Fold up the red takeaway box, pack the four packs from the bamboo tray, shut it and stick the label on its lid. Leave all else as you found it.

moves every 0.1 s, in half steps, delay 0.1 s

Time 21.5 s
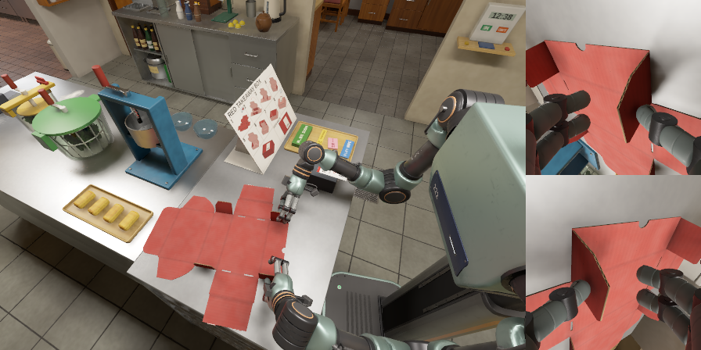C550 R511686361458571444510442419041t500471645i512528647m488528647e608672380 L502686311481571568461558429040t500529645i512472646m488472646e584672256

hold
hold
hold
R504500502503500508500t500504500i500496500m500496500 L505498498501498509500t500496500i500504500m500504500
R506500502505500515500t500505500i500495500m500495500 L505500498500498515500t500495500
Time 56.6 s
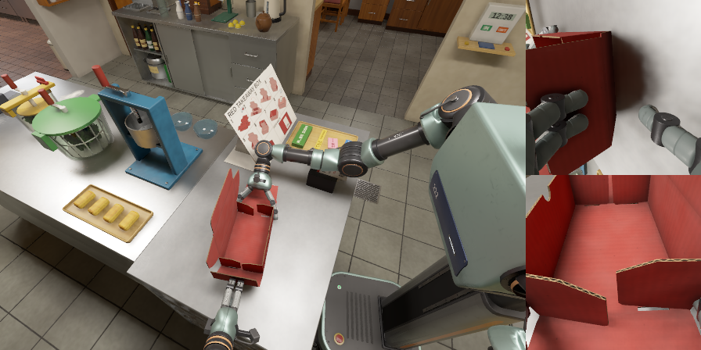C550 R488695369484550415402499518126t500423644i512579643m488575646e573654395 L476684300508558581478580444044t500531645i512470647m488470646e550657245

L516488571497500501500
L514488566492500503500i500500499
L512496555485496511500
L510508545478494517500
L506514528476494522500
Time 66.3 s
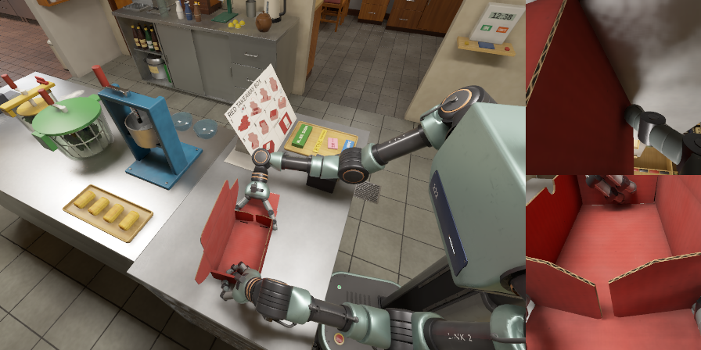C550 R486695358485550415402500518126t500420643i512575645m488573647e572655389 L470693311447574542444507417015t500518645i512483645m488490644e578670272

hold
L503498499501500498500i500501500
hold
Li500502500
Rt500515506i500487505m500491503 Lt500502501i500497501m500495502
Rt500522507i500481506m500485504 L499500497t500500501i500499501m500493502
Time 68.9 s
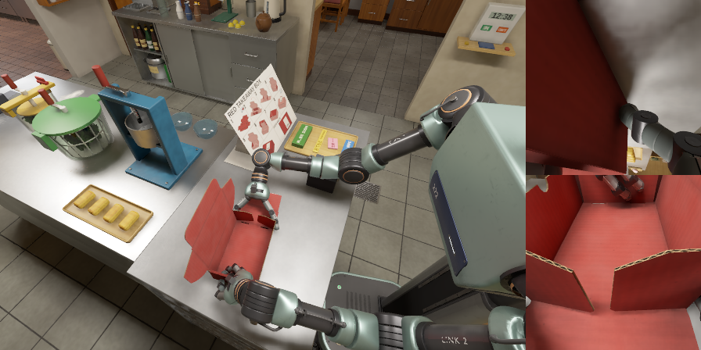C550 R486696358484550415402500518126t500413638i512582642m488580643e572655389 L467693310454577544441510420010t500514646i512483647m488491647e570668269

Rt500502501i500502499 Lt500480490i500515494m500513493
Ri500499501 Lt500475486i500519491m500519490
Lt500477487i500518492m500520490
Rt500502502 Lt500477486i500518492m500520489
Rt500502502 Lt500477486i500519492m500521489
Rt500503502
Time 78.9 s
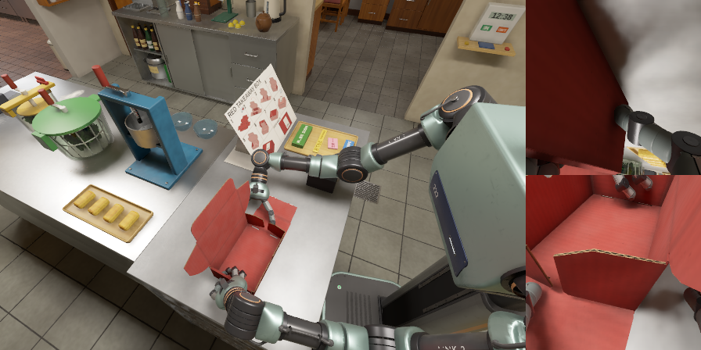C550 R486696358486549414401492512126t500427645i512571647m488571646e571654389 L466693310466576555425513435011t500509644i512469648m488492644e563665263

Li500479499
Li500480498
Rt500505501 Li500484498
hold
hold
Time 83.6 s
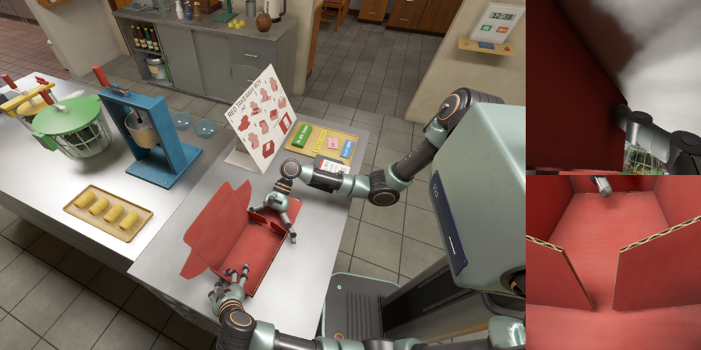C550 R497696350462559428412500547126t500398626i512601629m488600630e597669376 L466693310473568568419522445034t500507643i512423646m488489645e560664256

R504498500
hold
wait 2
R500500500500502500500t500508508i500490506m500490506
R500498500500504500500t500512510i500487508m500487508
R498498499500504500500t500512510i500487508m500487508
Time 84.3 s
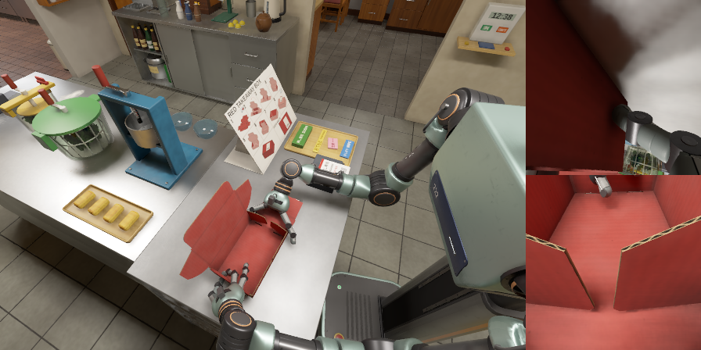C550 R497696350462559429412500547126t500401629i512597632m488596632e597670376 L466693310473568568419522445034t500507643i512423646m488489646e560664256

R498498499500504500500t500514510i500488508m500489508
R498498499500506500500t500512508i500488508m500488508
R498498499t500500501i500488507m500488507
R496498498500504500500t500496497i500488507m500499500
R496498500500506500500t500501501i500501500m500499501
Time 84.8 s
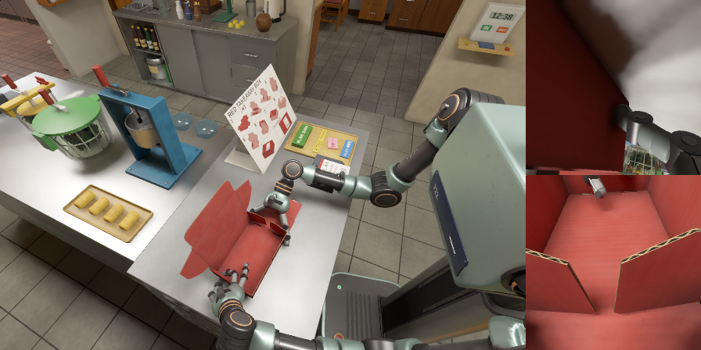C550 R496696350459559430414500550126t500414639i512581642m488582642e598670375 L466693310472568568419522445034t500508644i512423646m488490645e560664256

R496498498500506500500t500513507i500500499m500497502
R496498498500506500500t500517509i500501499m500492504
R494496498500506500500t500510506i500498501m500496502
R494496498500506500500t500507503 Lm500504498
R494496498500506500500t500506503i500499501 Lt500496499
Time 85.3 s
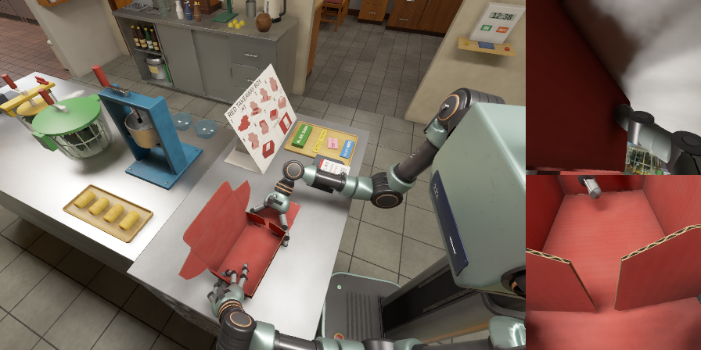C550 R496696350457559432415500553126t500414639i512579643m488580643e598670374 L465693309472568568419522445035t500509644i512424646m488491645e559664256

R494498498 Lm500503499
hold
hold
hold
R498496499t500506503m500499500 L506502502497500501500
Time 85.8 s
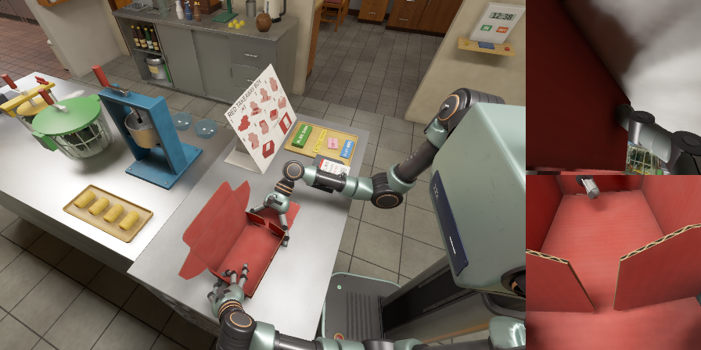C550 R495696350456559432416499554126t500414638i512579644m488580643e599670374 L465693309472568568419522445035t500510645i512424646m488491645e560664256

R497494501t500502501 L505502504494496500500m500502499
R499494502t500499499i500501499m500501499 L505500504491496501500
R501494503t500497498i500503498m500502498 L505500504491496501500
R503498499498500499500t500496498i500504498m500504498 L505500504491496501500
R504502495498494499500t500496497i500505497m500505497 L505500504491494501500t500498499
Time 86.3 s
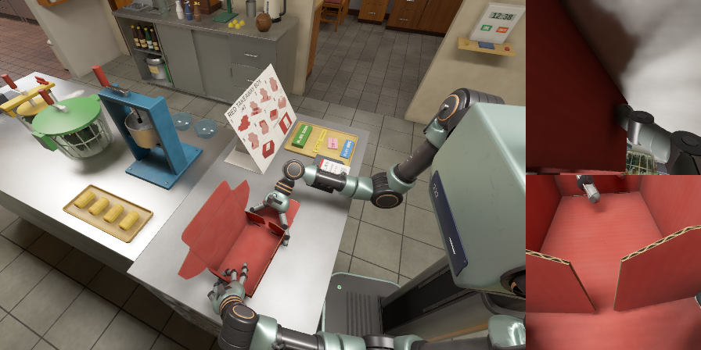C550 R495695351456559432416500555126t500411637i512580643m488581642e599670374 L465693310469571563421518441035t500509644i512424647m488491645e560665258

R505504493500490500500t500487489i500516489m500517489 L503498503491494501500
R505504493500490500500t500488489i500517488m500515490 L504498502491496501500
R504502495500494500500t500493494i500515489 L502498501
Rt500500501i500507496m500504497
Rt500503503i500502499
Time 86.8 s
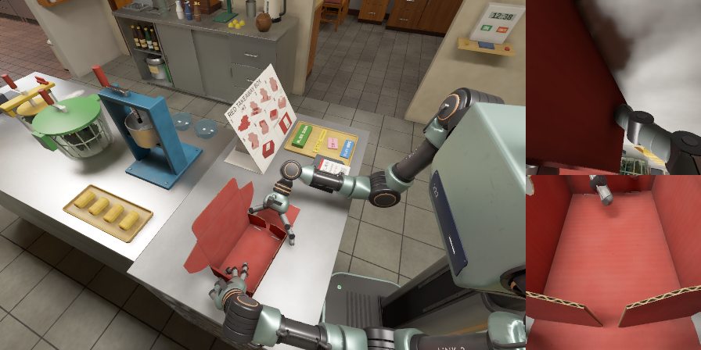C550 R496696349461559429413500549126t500399627i512596633m488597632e597670375 L466693310467575557423514438035t500509644i512424647m488490646e562665261

Lm500502499
hold
Lt500499500
Lm500503499
L503498499
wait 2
Rt500505504i500496502m500495503
R503498497t500512510i500488508m500487509
Rt500512510i500488508
R502498496t500512509i500489507m500489507
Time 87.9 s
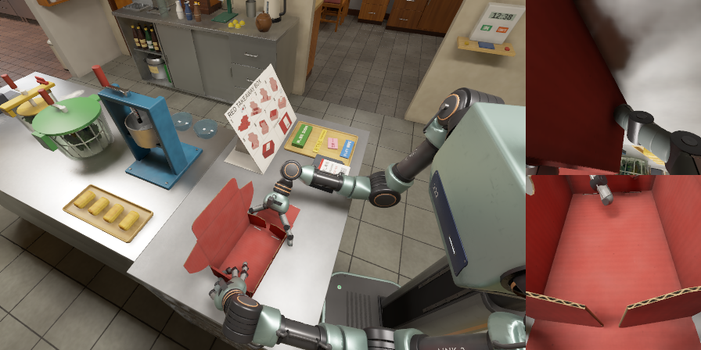C550 R496696349460559429413500549126t500406633i512594634m488593635e597670375 L466693310467575557423514438035t500509644i512424647m488489646e562665261

R502496496500502500500t500501500i500505496m500488507
Rt500500499m500487506
R500498496m500488505
R500498494t500510506i500490506m500499500
R502496494t500519510i500483510m500497501
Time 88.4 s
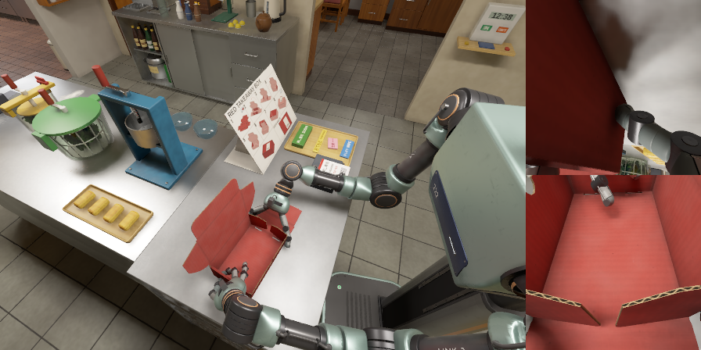C550 R496696348460559430413500549126t500411637i512594634m488576645e597670374 L466693310467575557423514438036t500510645i512424647m488490645e562665261

Rt500526511i500478511m500492503
R500496496500502500500t500521508i500486506m500488504 Lt500498499
Rt500519507i500489505m500483506 Lm500501500
R498498495m500482506
Ri500492504
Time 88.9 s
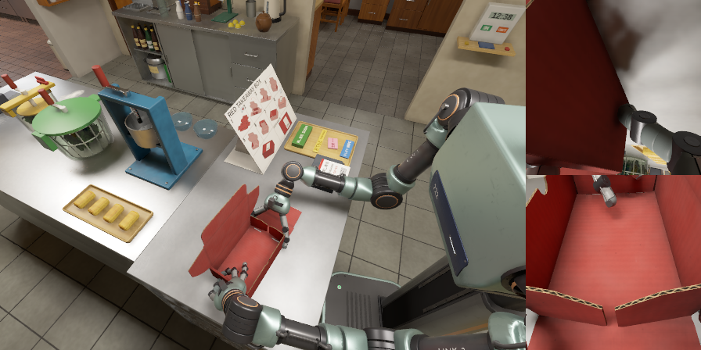C550 R497696348460559430413500550126t500423643i512580642m488575645e598670373 L466693310467575557423513438038t500512645i512424647m488491645e561665261

Rm500483505
Ri500493503 Lt500497499
Rt500518506i500494503m500485505 Lm500502499
R493498501502498501500t500516505i500496502m500487504 L506500502501498498500
R489498506502492501500t500514505i500497502m500488504 L506500500501494498500
R484498513499488502500t500513505i500497502m500487505 L506500500503492499500
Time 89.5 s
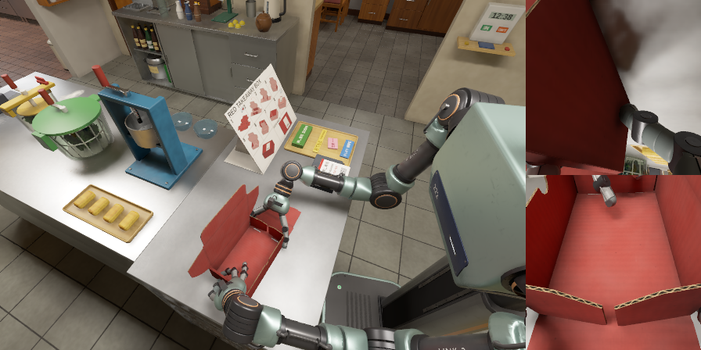C550 R496696348461559429412500548126t500422643i512581642m488574645e597670374 L466693310466575557424514437039t500514646i512424647m488491645e562665261

R482498517499484502500t500511505i500497502 L506500500503490499500
R479498519500482500500i500497502 L508500501503490499500m500502499
R476498521502480501500m500487504 L508500501503488499500t500497499
R476498521502480501500t500511504i500498501 L510500502503484499500
R479500519500480500500 L514498503500480500500
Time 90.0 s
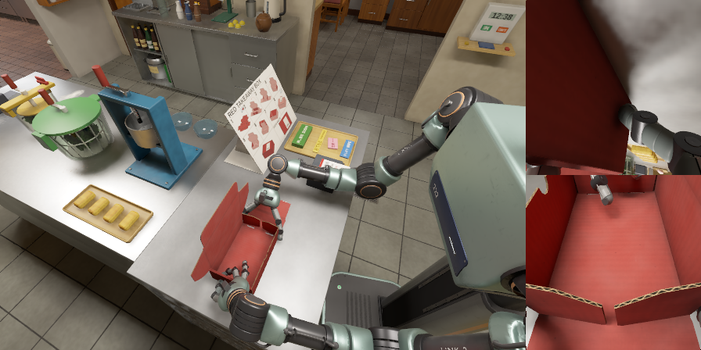C550 R491696353473559424406500533126t500420643i512582641m488574646e586665381 L467693309461574555430516430038t500513645i512424647m488492645e565667262

R480500518500482500500i500498501m500488504 L513498505500480500500m500502499
R482498517502482501500 L512498507500482500500
R484498513502486501500 L509500504500486500500
R488498508500490500500i500499500m500487504 L507498503500488500500
R495498502500494500500 L506498500
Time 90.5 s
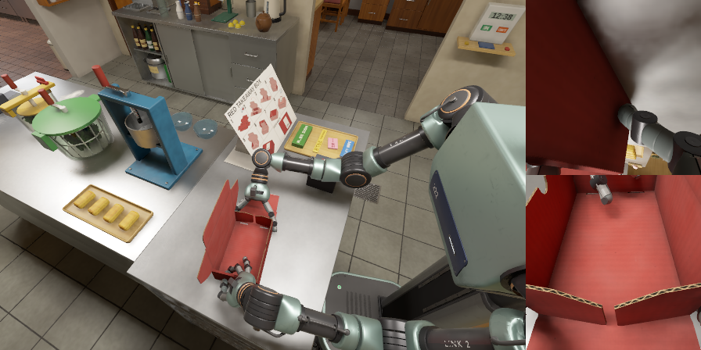C550 R486696357485559420402500518126t500421643i512583641m488574646e573657386 L469693310453574548442516420038t500512645i512424647m488492645e572669266

R500498500
hold
hold
hold
Lt500490497m500508496
Rt500509504i500498501m500486505 Lt500487494
hold
Lm500508496
Lt500490495m500509496
Lt500491495
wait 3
L501498498508506501500
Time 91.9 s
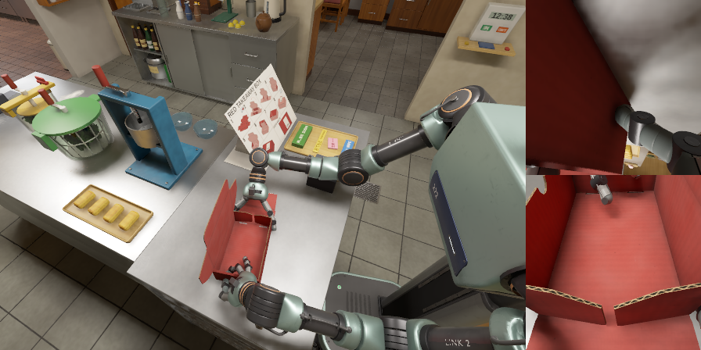C550 R485696357487559420401500516126t500420642i512582641m488574646e571655387 L469693310453575547444515419035t500510644i512424647m488492644e573669267

L500498496516510504500
L499502493517510505500
L500504496513508505500
L502510496
L502516496i499503501m500508496
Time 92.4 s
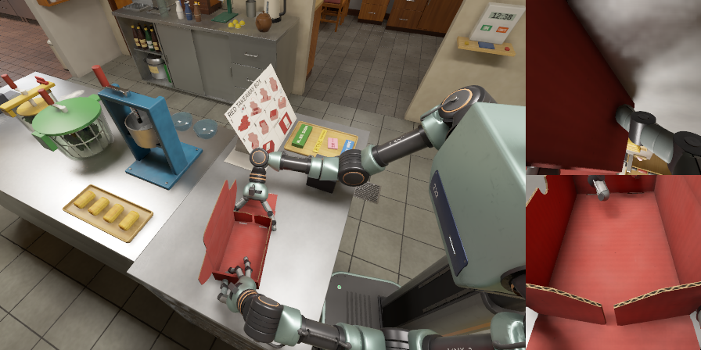C550 R485695357487559420401500516126t500420642i512582641m488574646e571655386 L469693310454569556439522424037t500510644i512422645m488492644e572669261

L502522496i499505502
L502524496i498506503
L502524496i500503502m500509496
L502524496503506503500
hold
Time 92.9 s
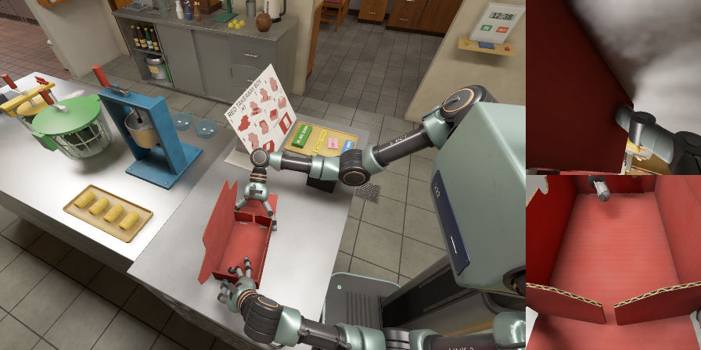C550 R486695357486559420401500517126t500420643i512582641m488574646e571655386 L469694310454569556440522423037t500510643i512420645m488492644e572669261

hold
L502528496
L502534496
L504538495i500503502
L504542495
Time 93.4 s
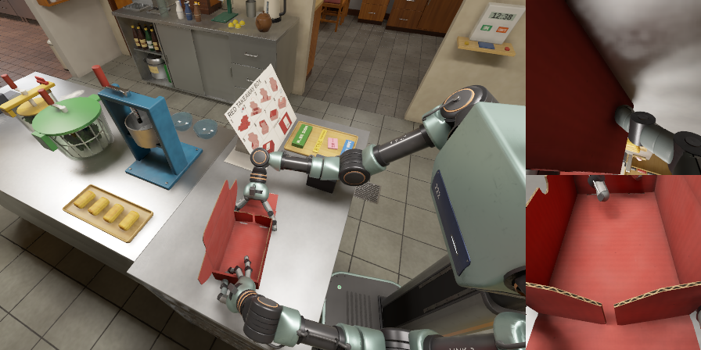C550 R486695357486559420401500517126t500421643i512582641m488574646e570655386 L469694310454569556440523423037t500509643i512418644m488492644e571669261

hold
hold
L504546495
L504548495
L504552495
L504556495
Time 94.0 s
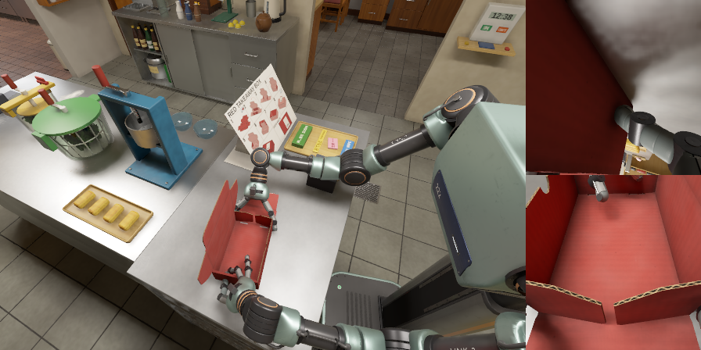C550 R486695357486559420401500517126t500421643i512582641m488574646e571655386 L469694310454569556440523423039t500509643i512415642m488491644e571669261

L504558495
L504562495
hold
hold
L507554494497506507500
L509546493492502510500t500495498m500506498
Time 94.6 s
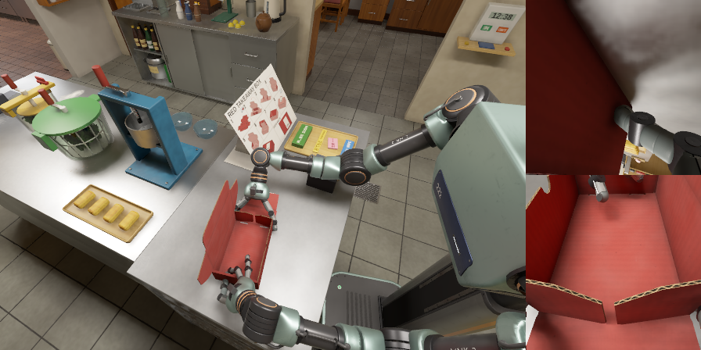C550 R486695357486559420401500517126t500421643i512582641m488574646e570654386 L469694310455569556441524423039t500509642i512413641m488491645e570668261

L511538494489502511500
L512530492489502511500
L510528491i500504502
L509528493
L509528493501502509500
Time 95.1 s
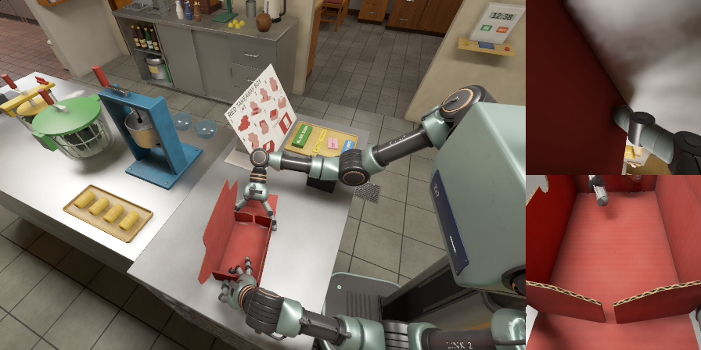C550 R486696357487559420401500516126t500420643i512582641m488574646e571655386 L469695310453573549442516420038t500509643i512417643m488491645e572669265

hold
L509528493501504507500
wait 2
Rt500508503i500500501m500490503
Rt500503501i500500501m500497501
Rt500499499i500501499m500501500
R500500500t500499499i500501499m500502500
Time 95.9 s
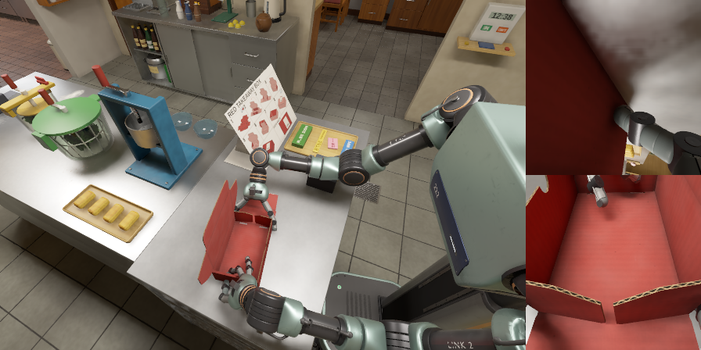C550 R486695357487559420401500516126t500420642i512583641m488574646e571655386 L469695310452573549442516420038t500509643i512416642m488491645e573669265

Rm500501500
Ri500499500 L507524494
Rt500501501i500497502
Ri500495503
Ri500503499m500498501 L506520496i500501501
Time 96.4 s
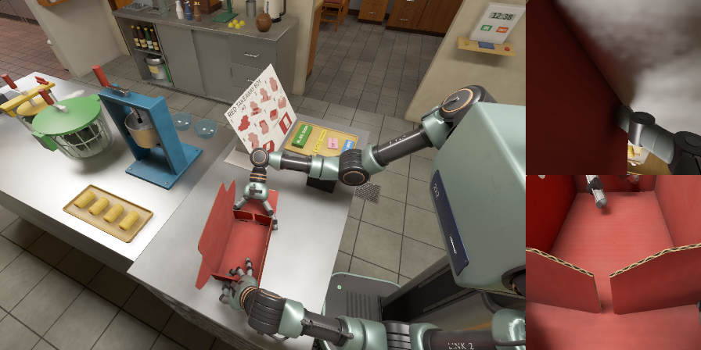C550 R486695358487559420401500516126t500418641i512582641m488577645e571655387 L470696309452573549442515420037t500509642i512417643m488492645e574669265

Rt500505503i500502499m500496502 L505516498500502504500
Rt500506503i500501499m500495502 L505510498498500504500t500496498m500504498
Rt500505502i500500499m500496501 L504504500498498504500
Rt500503501i500501499m500498500 L504500500498498504500
Rt500502501i500502499m500499500 L506494502497498503500
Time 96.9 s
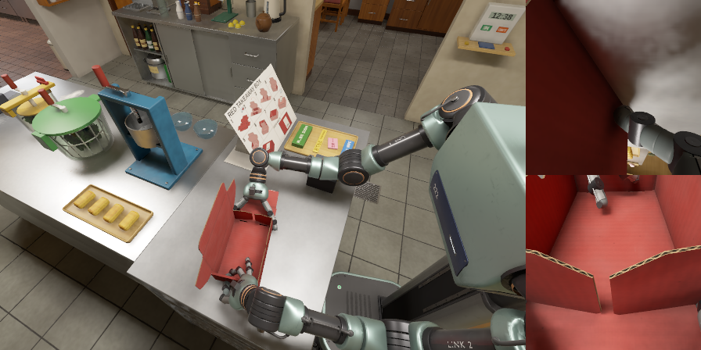C550 R486696358487559420401500516126t500418642i512581641m488575646e571655387 L470695309452574547443514419038t500509642i512417643m488491645e574669266

L506490502497496503500i500499500
Rt500501501i500502500 L504490502
Rm500500501
R501498498i500501500 L502498501i500501501
Rt500501501
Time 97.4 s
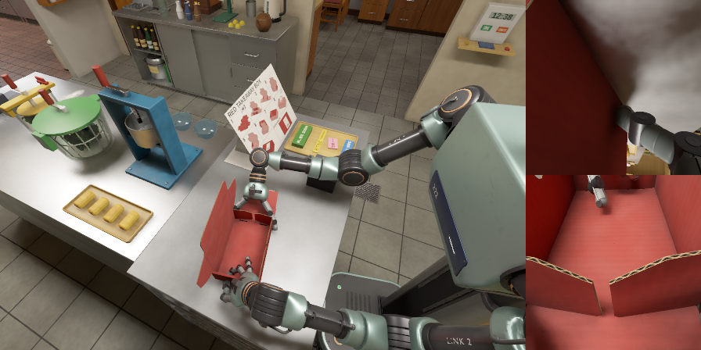C550 R485696357487559420401500516126t500417641i512585640m488576645e571655387 L470694309450574544445511417038t500509643i512416643m488491645e575669268

L502500501499500502500
Rt500501500m500499500 L502500501497500501500
Rt500500499i500501499m500500499 L504500502495500502500
Rt500498498i500503498m500502498 L503498503495500502500
Ri500501499m500503498 L504500502493500501500
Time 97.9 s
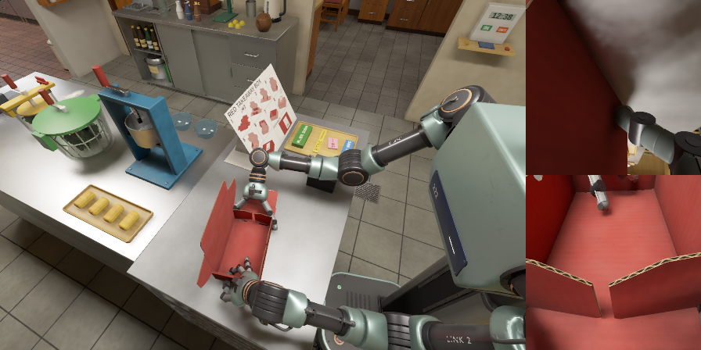C550 R485696357487559420401500516126t500416640i512585640m488577645e571655387 L470694310449575542445509417037t500509642i512419645m488491645e576669270

Ri500499501 L502500501493502501500
Rm500504498 L502500501495500502500
L502500501497500501500i500499500
hold
hold
